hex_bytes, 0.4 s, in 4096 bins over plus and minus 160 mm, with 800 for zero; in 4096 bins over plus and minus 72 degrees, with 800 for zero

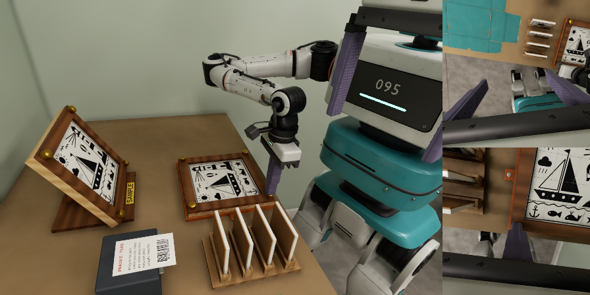R 159 474 546, 0 100 0, -24 0 97, 0. L 220 153 314, 0 100 0, -52 0 86, 128. Base. Camera 1391, 2 53 85, 100 -5 0

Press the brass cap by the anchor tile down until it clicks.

8048058AD800800800FFF800800800800800800000800800800
